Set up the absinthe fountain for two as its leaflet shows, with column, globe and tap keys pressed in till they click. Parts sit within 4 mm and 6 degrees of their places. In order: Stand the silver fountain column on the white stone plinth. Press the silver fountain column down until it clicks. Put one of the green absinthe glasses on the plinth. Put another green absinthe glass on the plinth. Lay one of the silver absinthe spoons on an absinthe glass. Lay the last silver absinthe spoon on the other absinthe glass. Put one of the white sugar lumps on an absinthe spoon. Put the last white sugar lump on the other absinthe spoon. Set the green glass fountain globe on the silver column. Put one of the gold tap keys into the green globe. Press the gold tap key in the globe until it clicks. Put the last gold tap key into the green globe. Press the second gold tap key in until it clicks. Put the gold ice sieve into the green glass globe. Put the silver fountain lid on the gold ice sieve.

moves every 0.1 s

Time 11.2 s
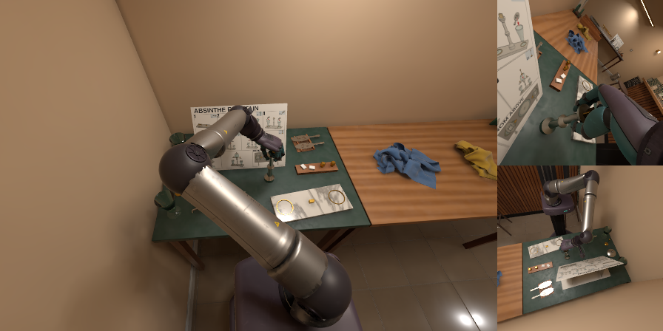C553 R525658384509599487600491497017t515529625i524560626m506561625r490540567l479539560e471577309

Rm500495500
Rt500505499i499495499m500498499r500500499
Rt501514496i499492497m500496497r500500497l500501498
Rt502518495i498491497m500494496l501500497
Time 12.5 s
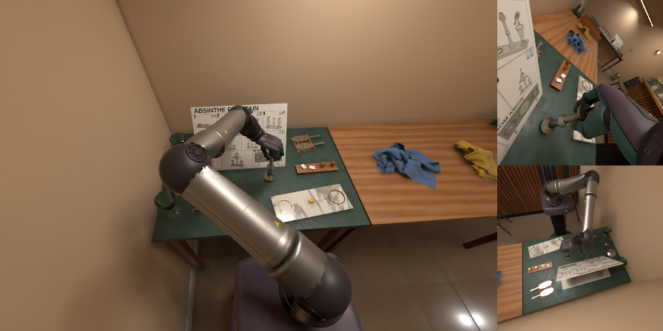C553 R525658383509599486600491497011t515532624i524558625m507558625r490541557l479541552e471577308

R502488499r499501499l500501498
R503482497500499500500t502516495i499491497m499492496
R506476495500497500500t502517494r499501499
R512471491500493500500t502519493i498490497m499491495r500501499
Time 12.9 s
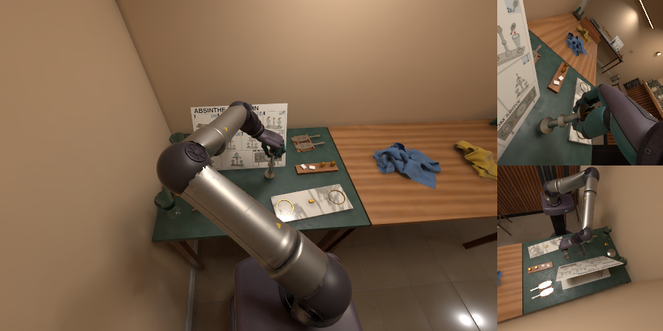C553 R526653383509599486600491498011t515532624i524558625m506558625r490542556l478542551e472574306

R519471486500489500500t502520493
R527473480500485500500
R533478474500482500500m500491496r500501500
R538483470500480500500
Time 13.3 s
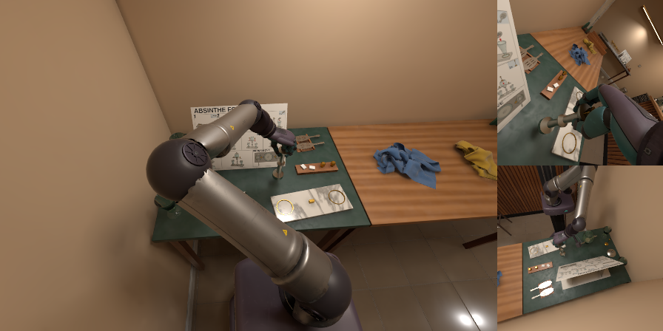C553 R536644376511599488598491518010t515532624i524558625m506557625r490543556l478542551e475563298

R541488467500479500500
R543491466500478500500
R544493466501478499500
R544496466501479499500
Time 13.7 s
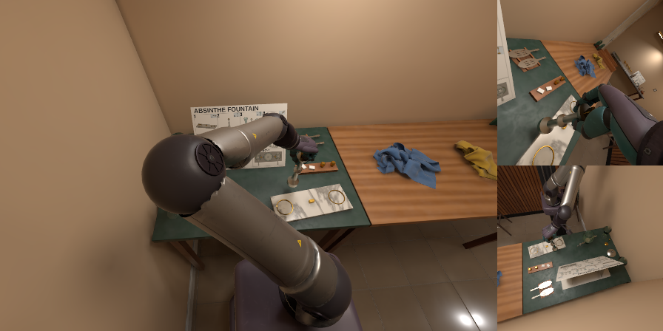C553 R549641366513599491591491540010t515532624i524558625m506557625r490543556l478542551e482551287

R541498467500480499500
R538502470500481500500
R534505473500484500500
R528508478500488500500
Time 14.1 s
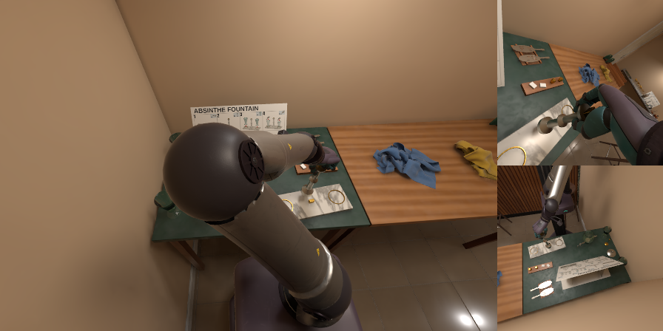C552 R564642355515599495578491562010t515532624i524558625m506557625r490543556l478542551e493541281

R520510484500492500500
R513511490
R507509494501498500500
R504505497
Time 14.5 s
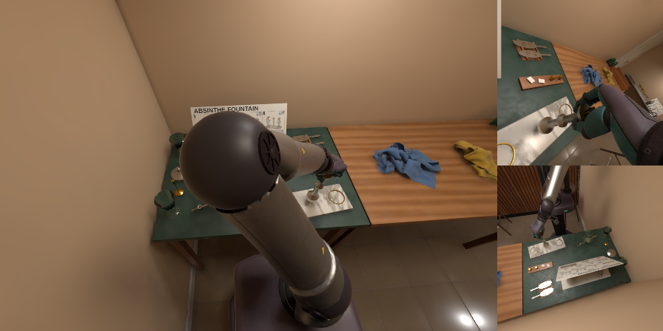C553 R568646351516599496574491566010t515532624i524558625m506557625r490543556l478542551e497539283

hold
R501499499500500500500
hold
hold
hold
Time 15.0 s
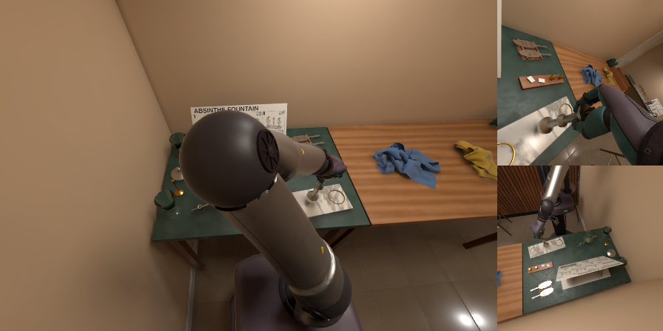C552 R568647351516599496574491567010t515532624i524558625m506557625r490543556l478542551e496540284

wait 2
R502501497
R503504495
R503506495
R503507497
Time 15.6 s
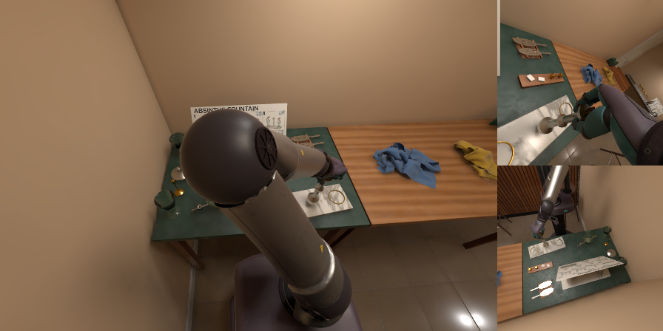C552 R569649350516599496574491566010t515532624i524558625m506557625r490543556l478542551e496540285

R502507498
R501507499
R501504499
hold
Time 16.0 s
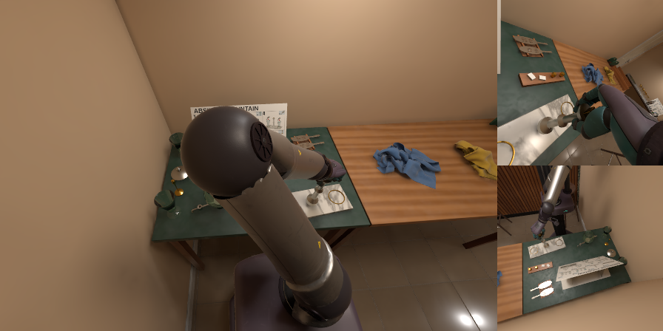C553 R569651350516599496574491567010t515532624i524558625m506557625r490543556l478542551e495541288

hold
hold
R499501500500500499500
R497503501499500498500
R496505502498500497500
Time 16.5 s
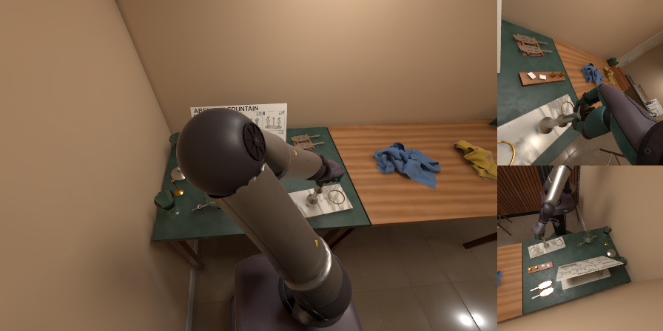C552 R568652350517598495574490567010t515532624i524558625m506557625r490543556l478542551e494543289

R496504502498500497500
R498502501
hold
hold
hold
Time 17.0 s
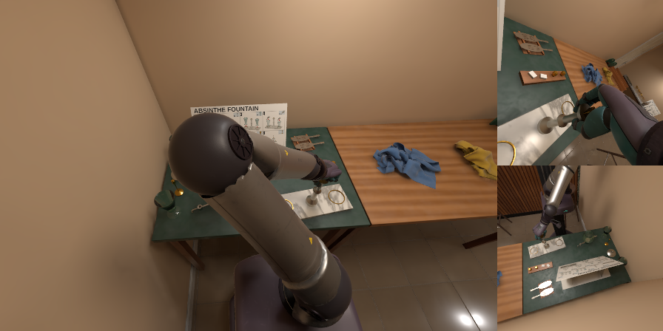C553 R568653351520598494574489567010t515532624i524558625m506557625r490543556l478542551e490546291

R501500499t501510498i499495499m499495498
Rt500501500i500499500m500499500
Rt500498500i500502500m500502500
Rt500496500i500504500m501504500
Rt500490500i500512500m500513500r500499502l500499501
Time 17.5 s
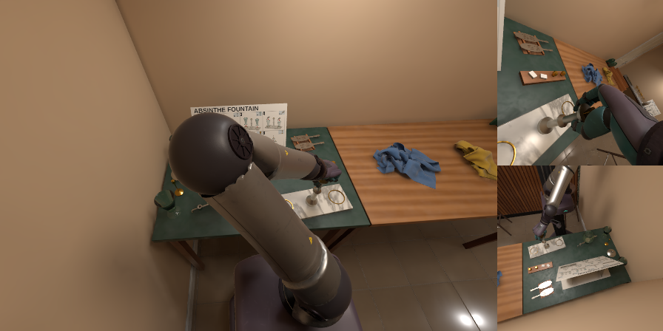C552 R568654351520598494574489567016t515529624i524561626m506560625r490543556l478542551e490546291

Rt500482500i501521499m500523499r500500504l501497503
Rt500488500i500515499m500516500r500499505l500499504
Rt500494500i499507500m500507500r500499503l500499503
Rr500497504l500499505
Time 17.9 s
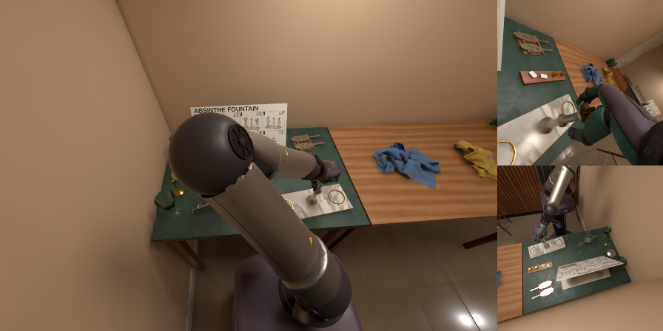C552 R568654351520598494574489567049t515515624i524579625m506579625r490542560l478540554e490546291

hold
R501497499500500501500i500499500r500499503l501500504
R502493499501500503500r500500502l501500502
R502488499502500506500r500500502
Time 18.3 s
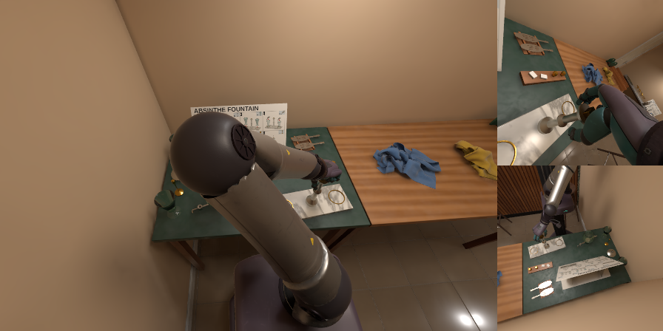C553 R568653351518598494574490567049t515515624i523578626m506578625r490540565l479539559e492544290

R503485499503500509500
R504483498503500511500
R504483498503499511500
R503484499503499509500
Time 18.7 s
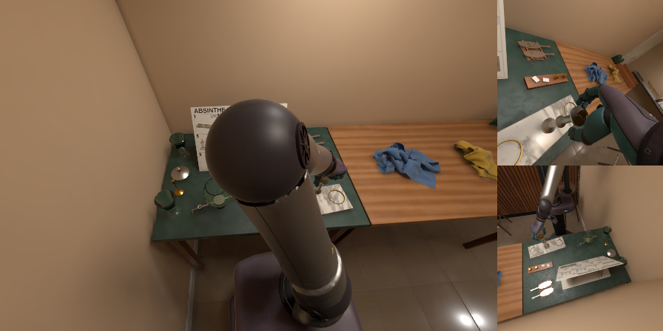C552 R568648351508600497575496567048t515515624i523578626m506578625r490540566l479539560e506535283

R502487499503500507500
R501491499502500505500
R501495499
hold
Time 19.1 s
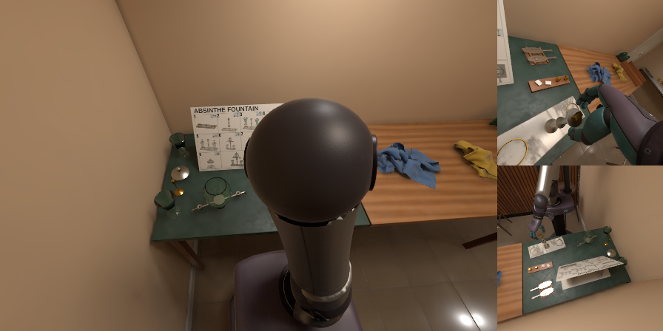C552 R568644351499600500574500567048t515515624i523578626m506578625r490540566l479539560e514531277

hold
hold
hold
Rt500505500i500495500m500495500
hold
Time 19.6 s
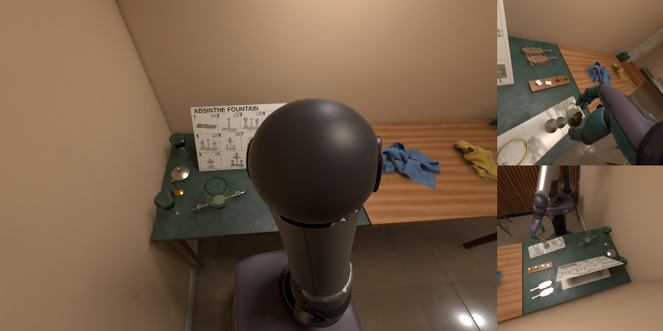C552 R568643351499600500574500567044t515517624i523576626m506576625r490540566l479539560e514531277

Rt500505500i500495500m500495500
Rt500504500i500494500m500495500
Rt500504500i500495500m500495500
Rt500504500i500494500m500495500
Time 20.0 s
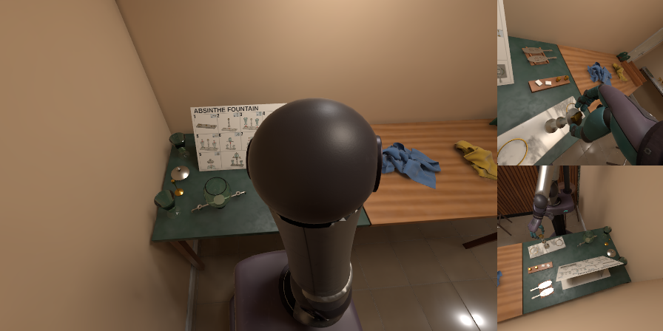C552 R568643351499600500574500567032t515522624i523569626m506569625r490540566l479539560e514531277

Rt500504500i500494500m500495500
Rt499504500i500494500m500495500
Rt499504500i500494500m500495500
Rt500505500i500494500m500495500
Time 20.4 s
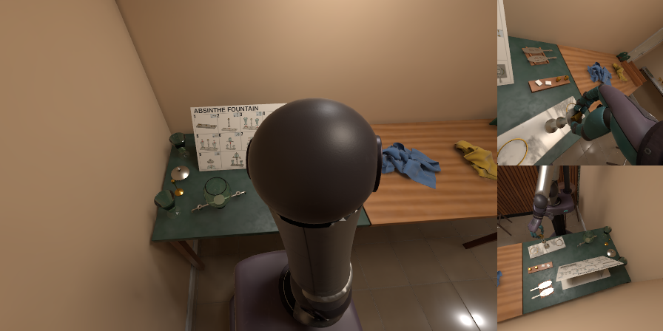C552 R568643351499600500574500567021t515527624i524561626m506563625r490540566l479539560e514531277

Rt500505500i500494500m500495500
Rt500502500i500494500m500498500
Rt500499500i500494500m500500499
Ri500493499
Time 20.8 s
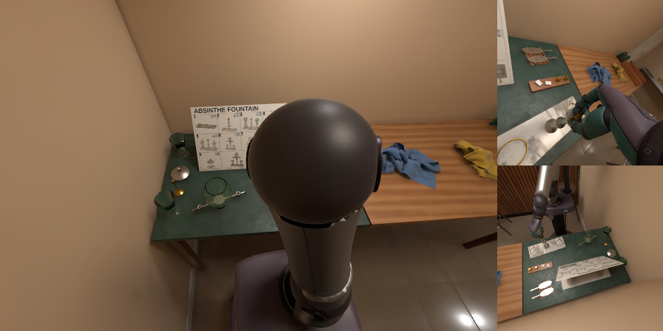C552 R568643351499600500574500567016t515527625i524555626m506562625r490540566l479539560e514531277

Rt501513497i499495498m500494498r500501499l500500499
Rt502522494i498493496m499490497r500500497l500500497
Rt502520495l501500497
R501503499t502520493i498492496m499489495r500500497
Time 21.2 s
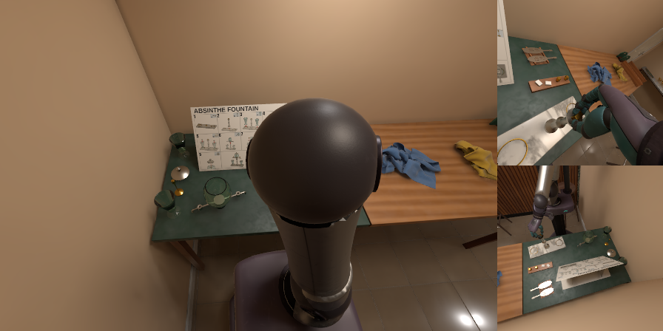C552 R568643351499600500574500567012t515531624i524553625m506562626r490540563l479539557e514531277

R501507499m500488495r500500497l501501497
R501511499
R500514499t502522493i498492497m500487495r500500497l500500498
R500516498t502525491m500486494r500501497l500500498
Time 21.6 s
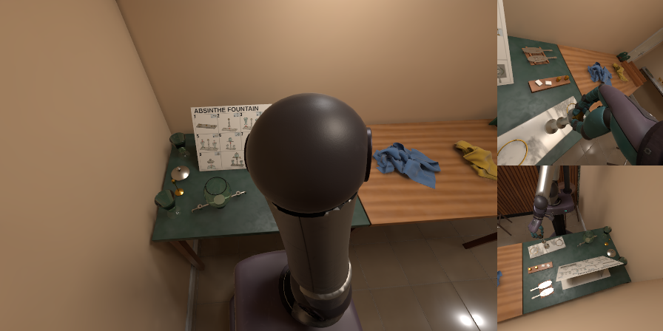C552 R568645352500600501574500567010t516530624i523550624m506560625r490540560l479539554e514532280

R500517498t502528489i498491496l500500498
R501517498r500501498l500501498
hold
R500512498r499501499l500501499
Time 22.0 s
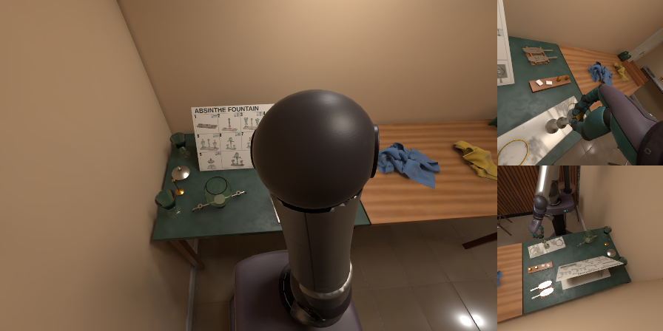C552 R568645353498600501574501567010t517530623i524550623m506560624r491541557l479540552e515531281

R500507498
R500502498
R500498498r500501499l500501499
R501496498
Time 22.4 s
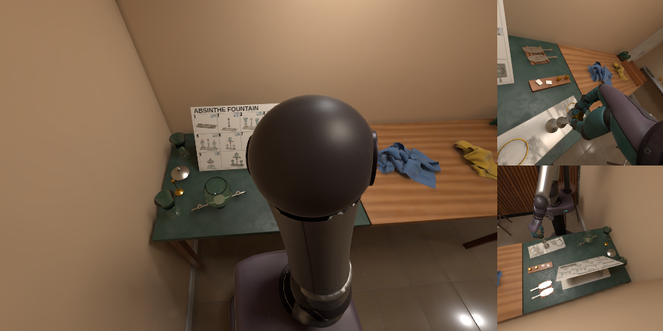C552 R568644351499600500574501567009t517531624i524550624m507561625r490542556l478541551e514531278

R501494499
hold
hold
Rt500526490i496490495m499484492r500501500
hold
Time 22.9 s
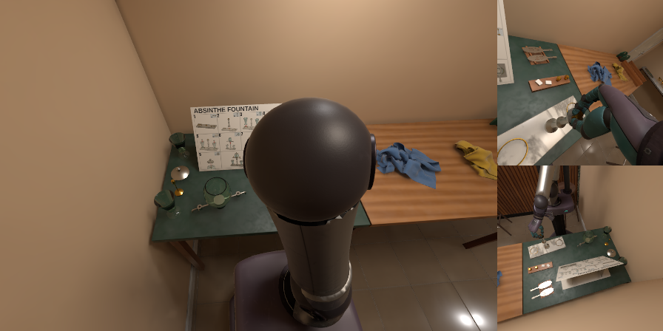C553 R568644351500600500574500567010t518532624i524551624m507562626r490542556l478542551e513531277

hold
Rt500514496i499494498m499492497
Rt501500500i501499500m500499500r500499500
R502496499t500498500i501502500m500502500
Rt500496499i501504499m500504499
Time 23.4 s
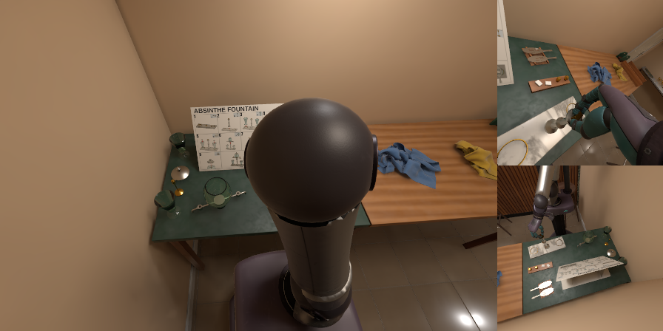C552 R568643351500600500574500567013t518529624i523553625m507563626r490542556l478542551e514531277

Rt498491499i501514500m500510499r500499502l500499501
Rt497478499i501528500m500521499l501498505
Rt498470500i501533502m500529500r500499506l500499504
Ri499530500m500524500r500499504l501498504
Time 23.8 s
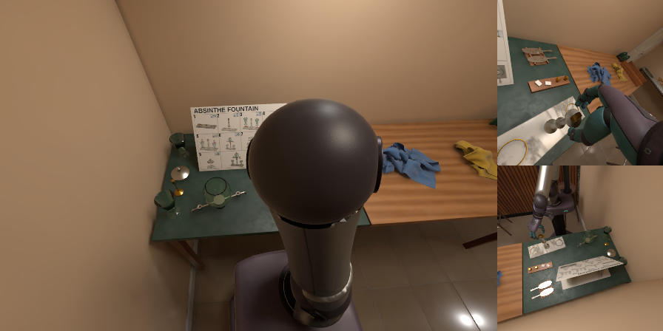C552 R568643351499600500574500567058t516509624i525580625m507584625r490541559l478540554e514531277

Rt499487500i499517500l500499504
Rr500500502l501499504
Rr500500502
Rr500500502
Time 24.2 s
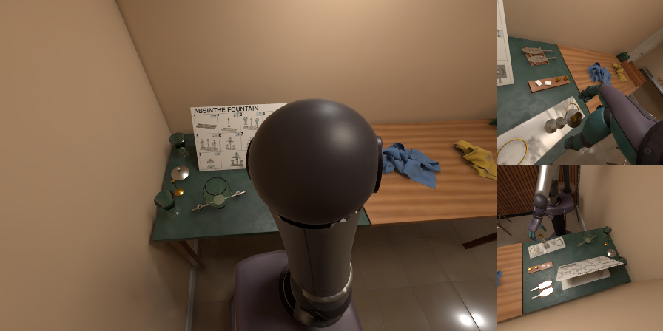C552 R568643351499600500574500567086t515496624i524597625m507597625r490540563l479539559e514531277

R501495499t500501500r500500502
R501487499r500500502
R494479502
R484475507500499500500
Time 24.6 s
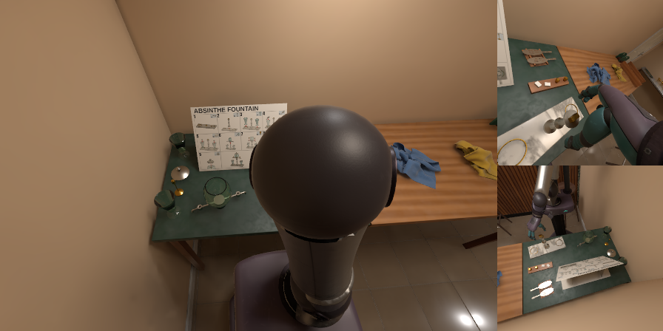C552 R567640351499600500574500567085t515497624i524597625m507597625r490540565l479539559e514531273

R470474513500497500500
R457476519500494500500
R448479524500491500500
R444481525500489500500
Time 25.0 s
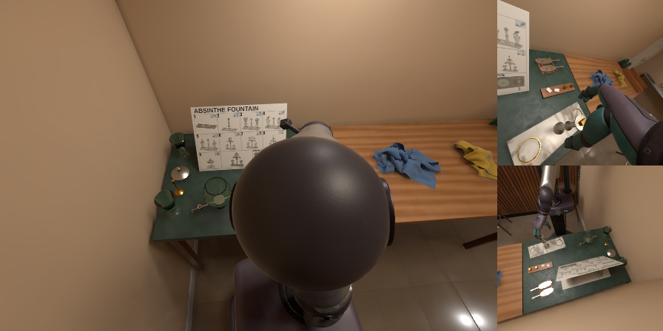C552 R556632356500600500571500570085t515497624i524597625m507597625r490540565l479539559e511531266

R443483526500487500500
R443484526500485500500
R443485526500484500500
R443486526500483501500
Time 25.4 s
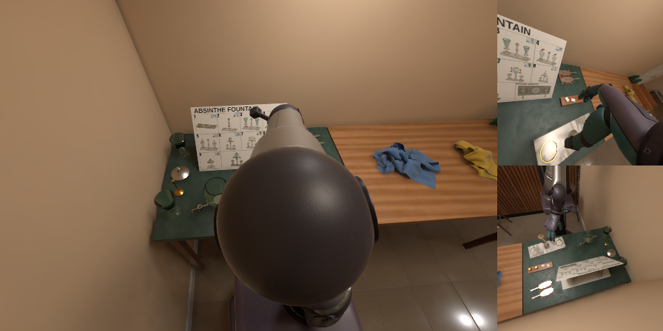C552 R533625367501600500556499583085t515497624i524597625m507597625r490540565l479539559e509532265

R442486527500484501500
R442486527500484501500
R442487527500484501500
R442487526500484501500
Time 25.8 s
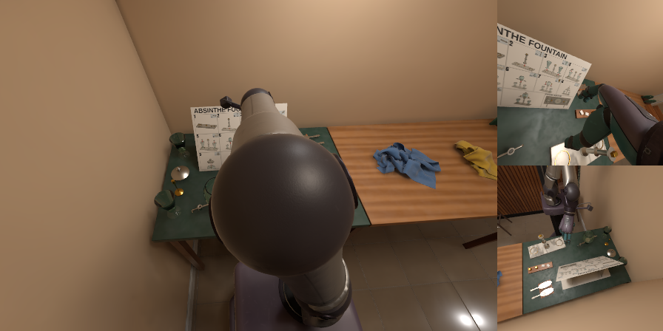C552 R514621376500600500541500591085t515497624i524597625m507597625r490540565l479539559e507533269

R443488526500484501500
R442488526500484500500
R443488526500483500500
R442489526501483501500
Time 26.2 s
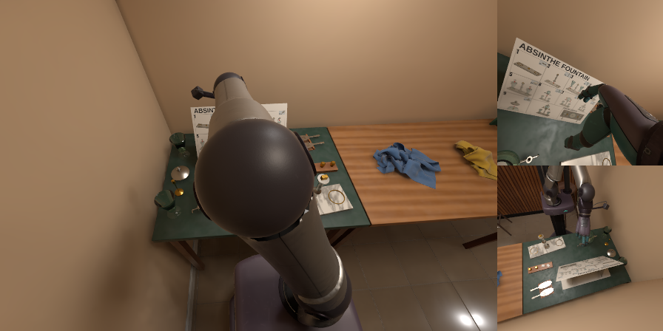C552 R491616386501600499520501598085t515497624i524597625m507597625r490540565l479539559e502535276

R443491526501484501500
R442493526501484501500
R442495527500484501500
R442498527500484501500
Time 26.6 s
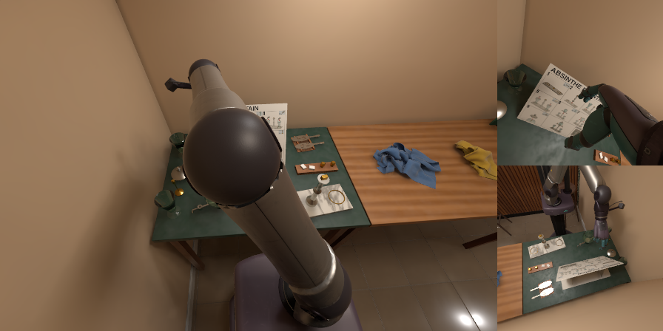C552 R472614395501600500502500600085t515497624i524597625m507597625r490540565l479539559e497540286

R442501527501484501500
R442505526501484501500
R443511525501484501500
R444516525500484501500
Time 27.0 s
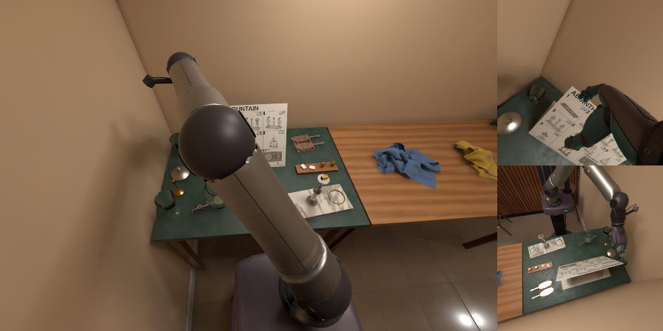C553 R448616406500600500480500598085t515497624i524597625m507597625r490540565l479539559e491549299

R446523525500484501500
R449530523501484501500
R455539521501484501500
R461546518501484501500
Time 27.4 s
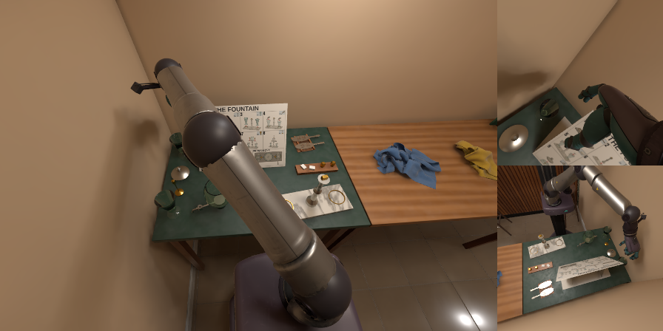C553 R431624413500600499463501593085t515497624i524597625m507597625r490540565l479539559e486563313

R469552514501485501500
R476557511501488501500
R483555507501491501500
R490550504500493500500
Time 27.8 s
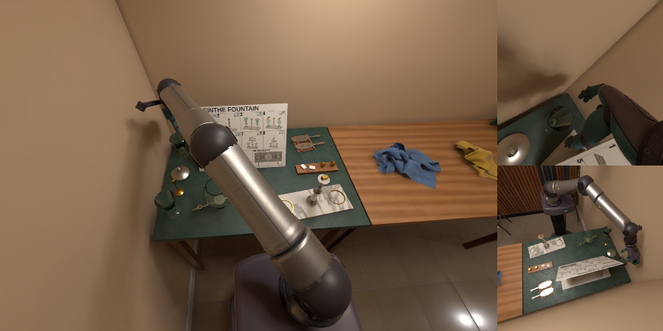C553 R419645419500600500446500584085t515497624i524597625m507597625r490540565l479539559e483578323

R496540502
R499529500
R500519499501499501500
R501512498
